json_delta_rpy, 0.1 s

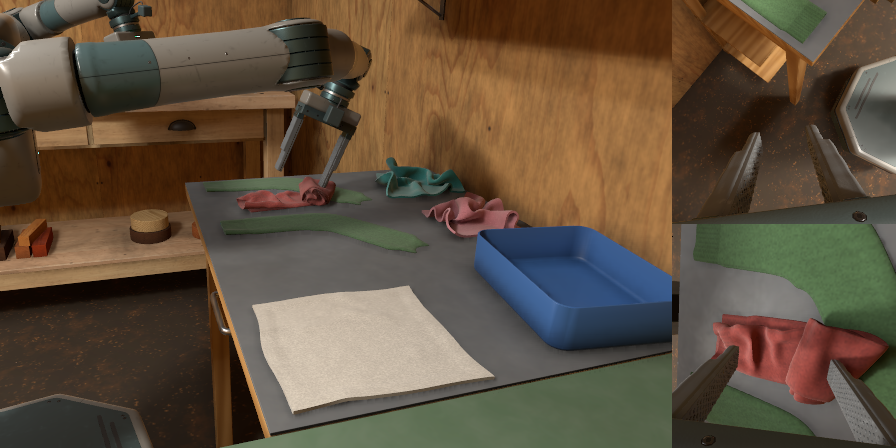R 636 -60 862, -40 7 -91, 90 -17 -41, 97. L 421 335 971, 19 -29 -94, -82 -57 0, 48. Base. Camera 76 -1135 1203, 48 80 -35, 86 -51 3

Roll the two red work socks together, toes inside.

{"right": {"position": {"x": -4.8, "y": 1.2, "z": 0.5}, "rotation": {"roll": 0.0, "pitch": -0.1, "yaw": 0.3}}}
